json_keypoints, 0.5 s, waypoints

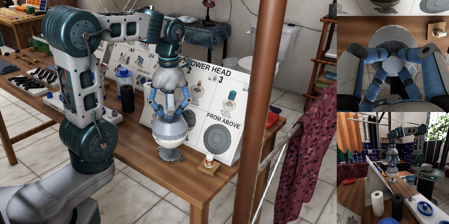R 446 -240 952, 0 0 -100, -96 -27 0, 33, tips 0 -25 157, 25 0 157, 0 26 157, -27 0 157. Base. Camera -383 -409 1446, 84 18 -51, 20 -98 -2
{"arm": {"points": [445.9, -238.9, 1072.3, 471.2, -232.5, 952.2, 420.5, -246.5, 952.3], "thumb": [0.0, -25.4, 157.5], "index": [24.9, 0.0, 157.2], "middle": [0.0, 26.2, 157.2], "ring": [-26.8, 0.0, 157.4]}, "base": [0.0, 0.0, 0.000]}

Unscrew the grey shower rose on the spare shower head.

{"arm": {"points": [444.6, -240.0, 1073.1, 448.8, -221.1, 953.1, 440.6, -258.2, 953.0], "thumb": [0.0, 5.6, 139.5], "index": [-17.1, 0.0, 128.2], "middle": [0.0, -16.7, 128.2], "ring": [17.1, 0.0, 127.5]}, "base": [0.4, 0.0, -0.001]}
